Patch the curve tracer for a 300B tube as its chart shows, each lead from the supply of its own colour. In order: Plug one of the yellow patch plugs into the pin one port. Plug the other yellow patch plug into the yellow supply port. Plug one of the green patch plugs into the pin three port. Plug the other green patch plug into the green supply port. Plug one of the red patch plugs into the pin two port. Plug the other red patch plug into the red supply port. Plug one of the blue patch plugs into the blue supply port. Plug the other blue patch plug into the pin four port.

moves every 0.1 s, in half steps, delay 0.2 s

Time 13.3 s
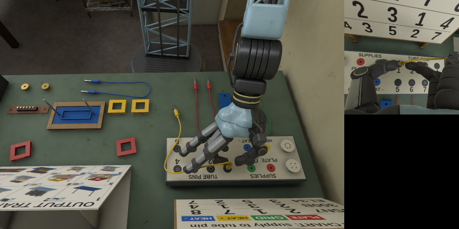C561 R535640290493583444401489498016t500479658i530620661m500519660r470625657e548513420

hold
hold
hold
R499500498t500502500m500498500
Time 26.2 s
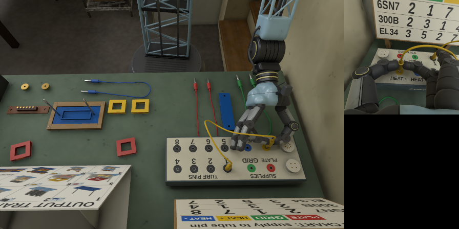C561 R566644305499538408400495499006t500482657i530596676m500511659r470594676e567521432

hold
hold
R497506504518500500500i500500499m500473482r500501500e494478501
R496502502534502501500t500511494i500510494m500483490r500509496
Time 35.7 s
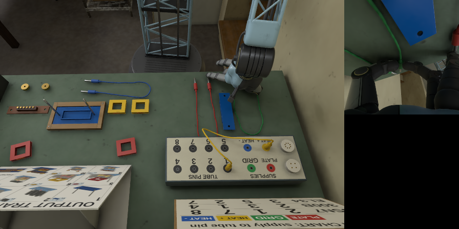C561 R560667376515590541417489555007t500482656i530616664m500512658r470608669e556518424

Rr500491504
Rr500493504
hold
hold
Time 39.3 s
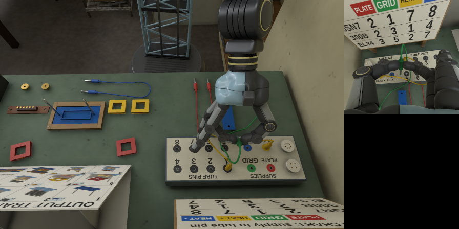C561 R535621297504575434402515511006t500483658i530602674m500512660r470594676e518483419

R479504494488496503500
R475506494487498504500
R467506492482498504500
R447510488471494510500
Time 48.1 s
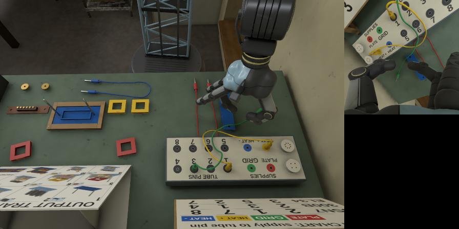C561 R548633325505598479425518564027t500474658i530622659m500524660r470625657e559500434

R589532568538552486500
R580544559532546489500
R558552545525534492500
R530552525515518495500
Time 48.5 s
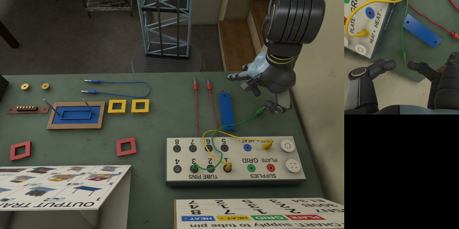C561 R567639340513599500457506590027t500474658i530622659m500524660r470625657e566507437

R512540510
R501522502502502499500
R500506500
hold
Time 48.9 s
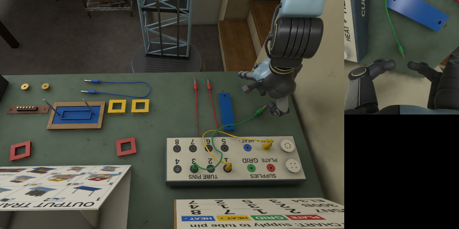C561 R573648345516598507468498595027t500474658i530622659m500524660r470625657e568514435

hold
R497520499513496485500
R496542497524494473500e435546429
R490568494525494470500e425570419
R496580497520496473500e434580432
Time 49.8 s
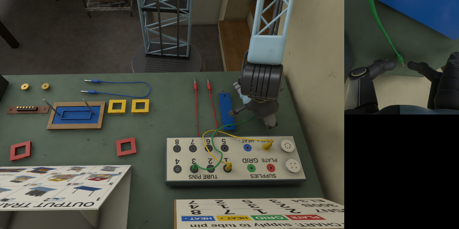C561 R573664344535590525463489592027t500474658i530622659m500524660r470625657e553531419

R496508502500500500500
Rt500498502
Rt500498502i500503497m500498500
Rt500502501m500495500
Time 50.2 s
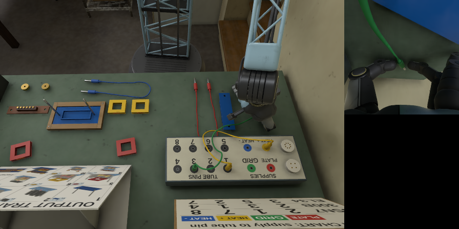C561 R573667344536590524463490592026t500475656i530622659m500524660r470625657e552533418

Rt500503501
Ri500503497m500495500
Rt500503501m500495500
Rm500495500
Rt500503501m500495500
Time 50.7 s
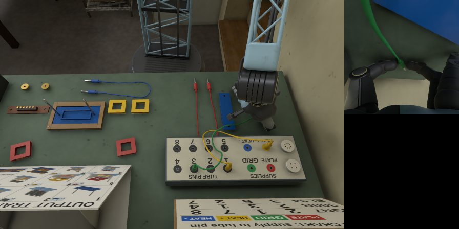C561 R573667344536590524463490592020t500477657i530622660m500520660r470625657e552533418

Rt500503501m500495500
Rt500503501m500495500
Rt500499501m500499500
Rt500505497i500502498m500489493r500496503
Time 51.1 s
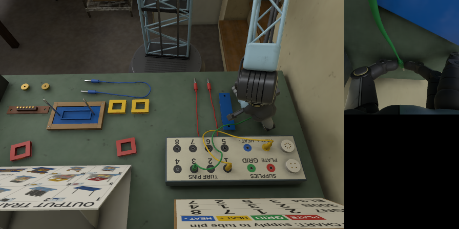C561 R573667344536590524463490592011t500480657i530621660m500514660r470625657e552533418

Rt500512494i500498501m500479486r500493506
Rt500517490i500495504m500473480r500493506
Rt500516491i500493505r500492506
Rt500518491i500493505m500472481r500492506
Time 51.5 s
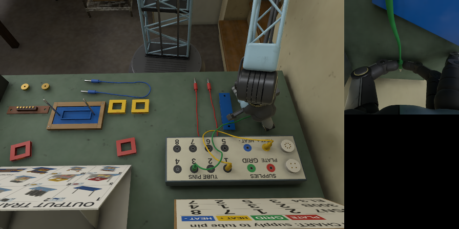C561 R573667344536590524463490592007t500481656i530619662m500511659r470621659e552533418

Ri500493505r500492506
Ri500494505m500472480r500492505
R501504502t500517490i500494504r500492505
R501486502r500492505
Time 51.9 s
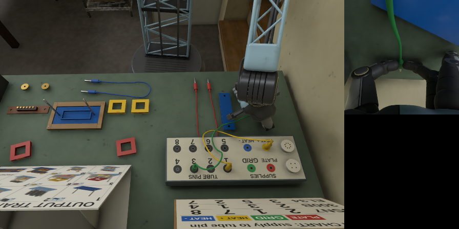C561 R573667344535590525463488592006t500482657i530614666m500512660r470612667e552534418

R500462500496500497500i500494504m500471478r500492505
R499426494488498499500i500493505r500492504e511430519
R495398485478496500500t500514492i500492505m500475483e521404534
R488392470461494501500t500511494i500494503m500480487r500495502e524384549
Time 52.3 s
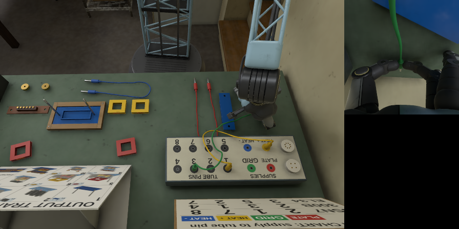C561 R573664344535590525463489592006t500482657i530609669m500512661r470603673e552530418

R482398458445492502500t500508496i500499501m500484490r500494502e523378560
R478402446436490506500t500510495i500499500m500482488e522386567
R477406442433488513500t500512493i500498501m500479485r500498501
R479416443434490521500t500514492i500499500m500477483
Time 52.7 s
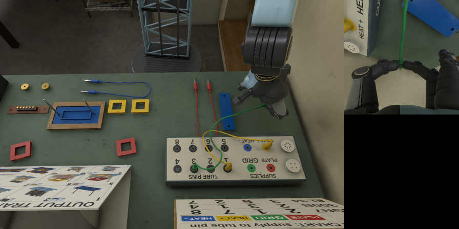C561 R571643338535594502459514590006t500482657i530602673m500511661r470595676e556507428

R479426443439490525500t500516491i500498501m500474481r500501500
R480442445446492531500t500517489i500498501m500472478e525466546
R482462449455494535500i500497501
R485478452460496537500t500519489m500470478r500501500
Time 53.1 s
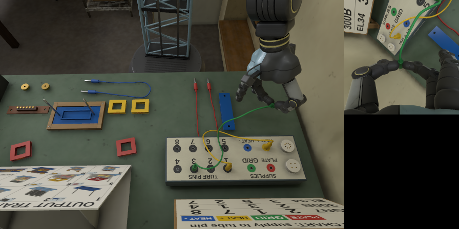C561 R566626326527590466450544575006t500482657i530601674m500512661r470594677e558489440

R484484452463496538500i500498501e564546536
R483494455468498540500i500497501e571568532
R489504454472500543500e554566520
R491510453474502544500e521550492
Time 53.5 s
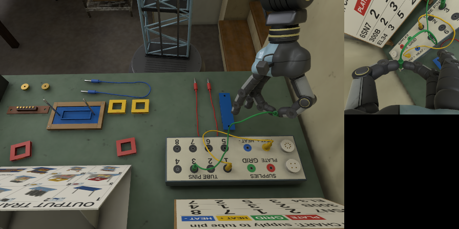C561 R561618314506578438432549555006t500483657i530598675m500512661r470595677e567491447

R488514452477502544500e495538471
R489518454480504545500e491546464
R490524456482506546500
R490528461484506545500t500519488i500499500m500468477
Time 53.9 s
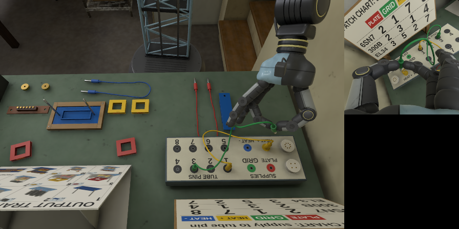C561 R558618306487566426420537547006t500483658i530595676m500512661r470595677e571500445

R488544461486506545500
R488566461486506545500e493620454
R490574471490504534500e486612453
R495564485494502516500e488578470
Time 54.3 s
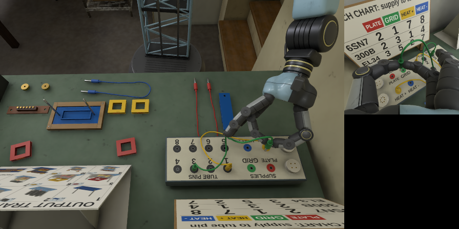C561 R554624296462547420413511548006t500483658i530594676m500512662r470595677e570515438

R501538497t500519489m500470478r500499500e499546489
R500516500t500516491i500497502m500475482r500498501e502518499
Rt500512494i500494503m500480487r500496501e504504503
Rt500510494i500497502m500482489
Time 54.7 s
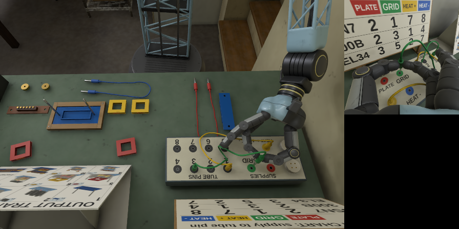C561 R553636292454537420413500550005t500483658i530594676m500512662r470595677e568532431

Ri500500499r500499500
Ri500503499r500502499
R498504496503500496500
R496508491513500489500
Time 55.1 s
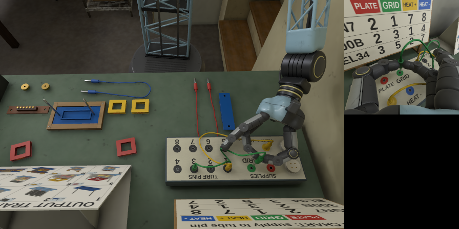C561 R553637292454537419413500549006t500483658i530590678m500512662r470591678e568533431

R494510487517500485500i500501499r500501499
R496510491t500512494i500501499m500481488
R499516498r500501500
R503518501t500511494m500482489
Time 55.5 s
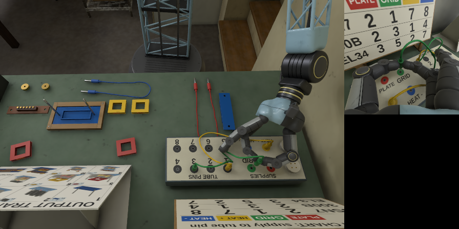C561 R553638291456543422413501550006t500483658i530593677m500512662r470593677e564529428

R498514501502500504500
R497512504507500510500
R501510506508500512500t500512493m500479487
R503512505m500481488
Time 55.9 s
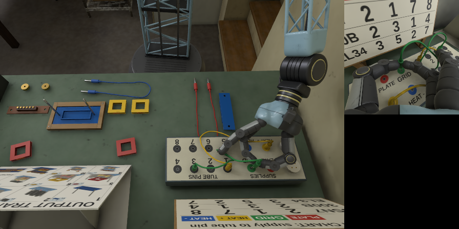C561 R553642290457547423413502550005t500483659i530594676m500512662r470595676e562531426

R499510503502500504500t500511494m500482489
R496510502t500513493m500479487
R498510501t500515491m500477484
R498508501t500517490m500474482
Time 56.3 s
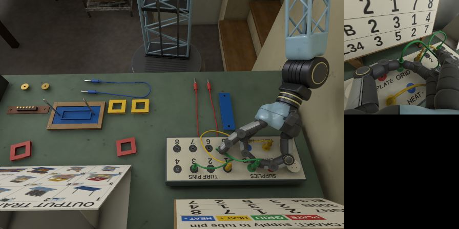C561 R553644291454547425413494550005t500482659i530594676m500511662r470594677e561534425

Rt500519488m500472479
Rt500520487m500469477
R496506502t500521485m500468475
Rt500521486
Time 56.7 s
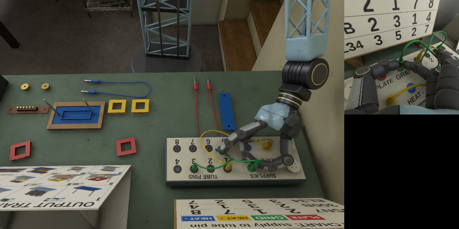C561 R553645291453547425413493550005t500482659i530594676m500511662r470595676e561534425

R496506502505500496500t500520487i500503499m500470477r500502499
R496504502517502489500t500512492i500513494m500483487r500508496
R496498500526502485500t500502497i500525485m500500495r500517490
R496490495530502483500t500497499i500522486m500508498r500526483
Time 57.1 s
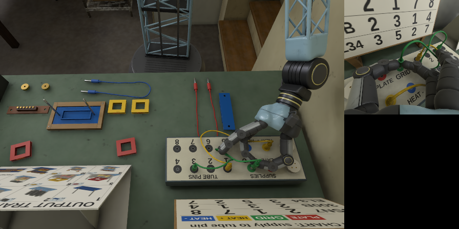C561 R553645291454548425413493549005t500482659i530595676m500511662r470595676e561534424

R496482495531502485500i500518486m500508499r500522485
R497478493531504485500t500496499m500508500r500515489
R496478491532502484500t500498499m500503500
R495480489532502484500
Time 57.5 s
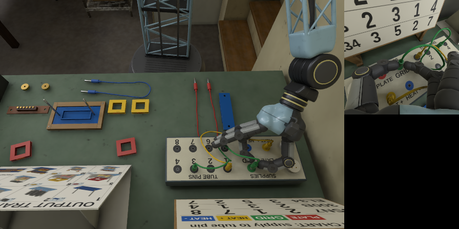C561 R552645291457564436414492550009t500481658i530617663m500514659r470615665e547525416

R496482491526502485500
hold
Rt500500501
hold
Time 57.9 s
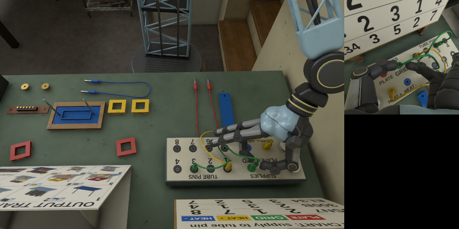C561 R552641290464581454414489550017t500479657i530624657m500519659r470625657e532523409

hold
hold
Rt500502500
Rt500505500m500496501
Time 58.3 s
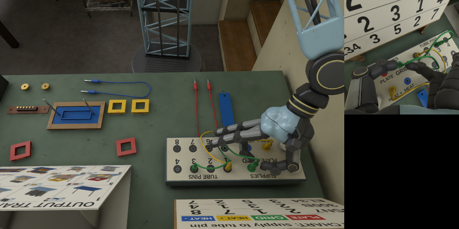C561 R552641289465582455414490549017t500479658i530624657m500519659r470625657e531523408

hold
Rt500505500m500495501
Rt500504500m500495500
Rt500504500m500494500
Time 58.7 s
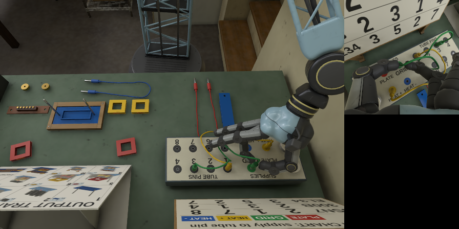C561 R552641289465582455414490549010t500483658i530624657m500516660r470625657e531523408

Rt500504500m500494500
Rt500499500m500494500
Rt500502498m500495497
R498500501t500510494i500497503m500484490r500497503
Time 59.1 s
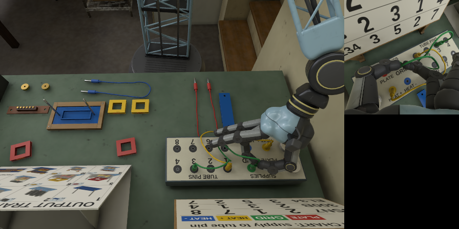C561 R552641289465582455414490549002t500486659i530624657m500511661r470625657e531523408

Rt500518489i500495505m500475482r500493506
Rt500520487i500492506m500471478r500492506
R498500501i500492506r500492506
R498508501t500520486i500492506r500492506
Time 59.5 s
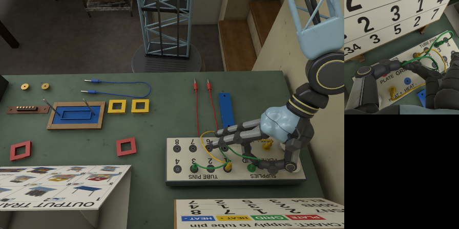C561 R552641289465582455414490549000t500486658i530621660m500509661r470621661e531523408

R497516499i500492505r500492505
R497524499i500492505m500470477r500492505
R497526499i500492505r500492505
R496530500i500492505r500492505
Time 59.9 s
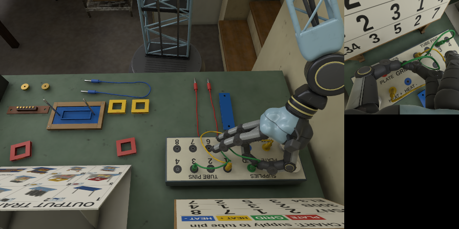C561 R552642289465582455414490549000t500486658i530611667m500510661r470610668e531524408

R495532498i500492504r500492505e508526498
R496526500i500492504r500492504
Rt500520487i500493504
hold
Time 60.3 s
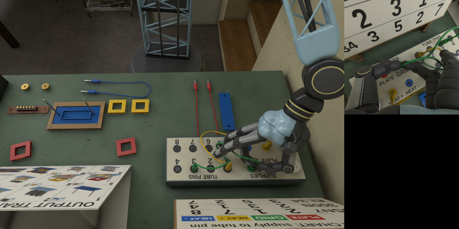C561 R552645289465582455413491549000t500486658i530601672m500510661r470601673e531527408

Ri500496502r500496501
hold
Rm500470478r500498501
R496516500t500513491i500506497m500478484r500507497
R497512499t500500498i500520489m500496494r500516492
R500506500t500489500i500522487m500512499r500522487
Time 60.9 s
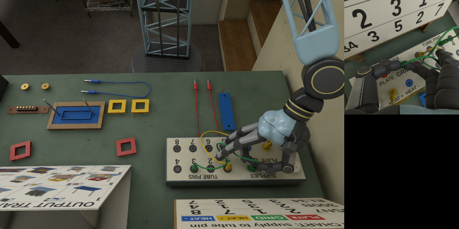C561 R552645289466582455413491549000t500486658i530595676m500510661r470594676e532527408

R501498502t500487501i500521486m500515500r500516490
R510476511t500486502i500514490m500517502r500515489
R518456523t500492501i500509493m500508501r500511492
R521440543504498500500t500497500m500502500
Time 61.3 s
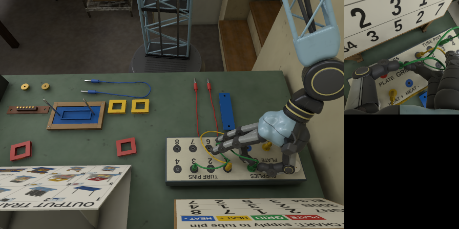C561 R552645289465582455414490549008t500483657i530613666m500514658r470612667e532527408

R514440565511494499500
R493454586521490497500t500501500e469396519
R471476605530486494500m500499500e444400512
R457492617537482493500e422412504
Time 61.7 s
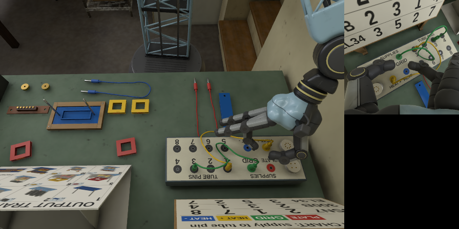C561 R556635298466584457413489547029t500473658i530625657m500525660r470624658e532512411

R455498618539480490500e410426502
R455502618539480488500
R453506618539480488500
R453512618539480488500
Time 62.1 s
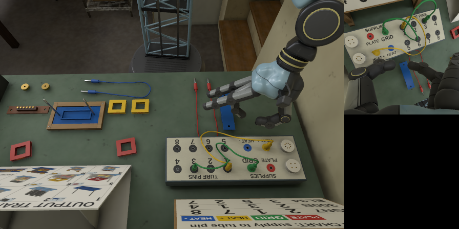C561 R548632321475593473407484533027t500474658i530625657m500524660r470624658e518493414

R454518616538478486500e401480493
R454522616534478483500e401488493
R456526615534480483500e398498492
R459536604532482482500e408518485
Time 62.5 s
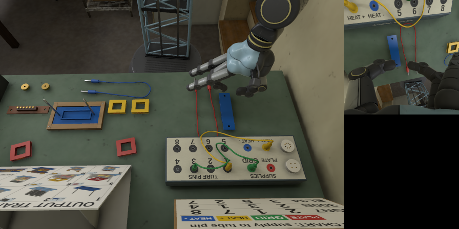C561 R539634347485599495402486514027t500474658i530625657m500524660r470624658e499484414

R466548585526484485500
R478552555517490489500
R490548525509496496500
R496532506
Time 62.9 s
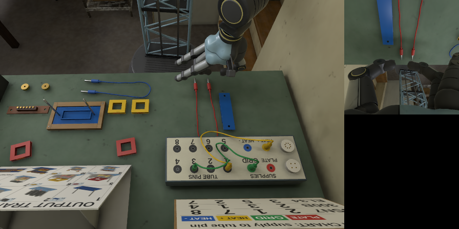C561 R531642369496599513400496499027t500474658i530625657m500524660r470624658e481485412

hold
R499500503502500499500
hold
R500500500
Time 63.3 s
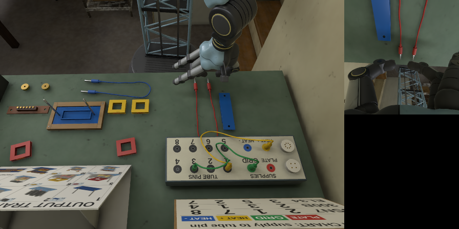C561 R530649372497599517400498497027t500474658i530625657m500524660r470624658e478490409

hold
hold
R500520496517500507500
R501542493533500513500
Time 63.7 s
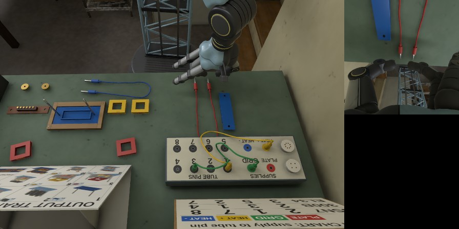C561 R530648372498598518400498497027t500474658i530625657m500524660r470624658e478491409

R503572492537500513500e533622453
R502584495529500510500e534624459
R500572500517500507500e511600472
R497552499e488568484
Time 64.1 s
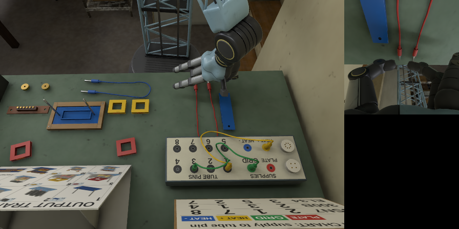C561 R530656371491593535400492496027t500474658i530625657m500524660r470624658e481506402

R497526499
hold
hold
Rm500499500
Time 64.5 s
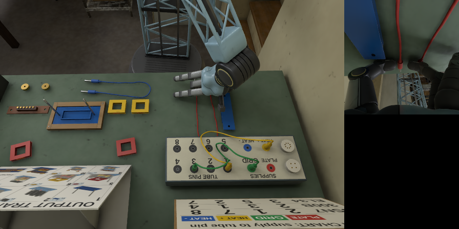C561 R530667371488590542401489495027t500474657i530625657m500524660r470624658e481522398

Rt500503501m500495500
hold
Rm500495500
Rt500503501m500495500
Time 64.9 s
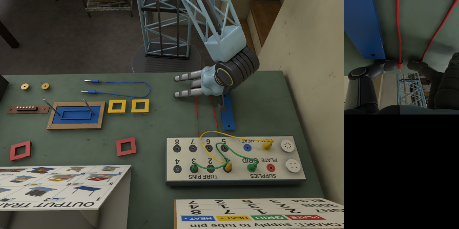C561 R530667371489590542401490495025t500475657i530625657m500523660r470624658e481522398

Rt500503501
Rm500496501
Rt500503500m500496500
Rt500504500m500496500
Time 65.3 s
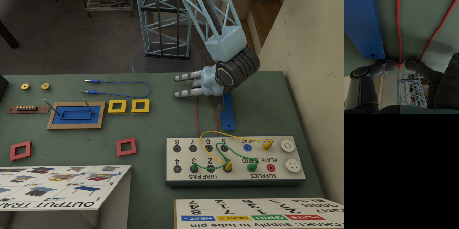C561 R530667371488590542401489495016t500478657i530625657m500517660r470624658e482522398

Rm500496500
Rt500504501m500496501
Rt500499500m500500501
R501502502t500502499i500498501m500496498r500499500
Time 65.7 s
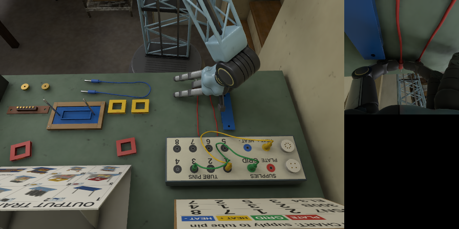C561 R530667371488590542401489495008t500481658i530625657m500513659r470624658e482522398

R499486503t500503498i500497502m500494497r500498501
R500462500i500497502r500498501
R500430491496502502500i500496504r500501499
R500408478491506509500t500504498i500496504m500494497r500502498
